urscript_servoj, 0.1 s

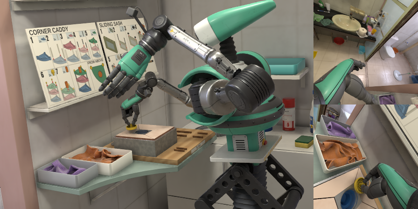R joints 47 25 -33 108 32 -91 8, 541 -100 994, 9 -15 -98, 86 50 1, 0, tips 15 37 123, 16 57 125, 7 45 64, -10 42 56, -22 41 51. L joints 83 139 -22 142 108 -87 139, 263 405 1287, 81 -13 -57, 12 -92 38, 96, tips 15 12 123, 21 -106 124, 4 -106 125, -13 -107 122, -28 -104 102. Torso joints 279. Base. Camera -465 1421 1472, 48 -85 -22, -87 -48 -7
servoj([0.8238, 0.4305, -0.5825, 1.8846, 0.5562, -1.5867, 0.1417]) # right
rq_move(255) # right
set_thumb([0.015, 0.037, 0.123]) # right
set_index([0.016, 0.057, 0.125]) # right
set_middle([0.007, 0.045, 0.064]) # right
set_ring([-0.010, 0.042, 0.056]) # right
set_little([-0.022, 0.041, 0.051]) # right
servoj([1.4526, 2.4194, -0.3891, 2.4710, 1.8819, -1.5141, 2.4253]) # left
rq_move(0) # left
set_thumb([0.015, 0.012, 0.123]) # left
set_index([0.021, -0.106, 0.124]) # left
set_middle([0.004, -0.106, 0.125]) # left
set_ring([-0.013, -0.107, 0.122]) # left
set_little([-0.028, -0.104, 0.102]) # left
set_torso([0.279])
set_base([0.000, 0.000, 0.0000])

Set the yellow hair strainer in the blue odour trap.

servoj([0.7454, 0.4943, -0.5499, 2.0100, 0.5759, -1.6172, 0.1671]) # right
set_thumb([0.016, 0.049, 0.119]) # right
set_index([0.018, 0.045, 0.120]) # right
set_little([-0.022, 0.042, 0.051]) # right
servoj([1.4513, 2.4190, -0.3893, 2.4709, 1.8807, -1.5137, 2.4263]) # left
set_base([0.000, 0.000, 0.0002])
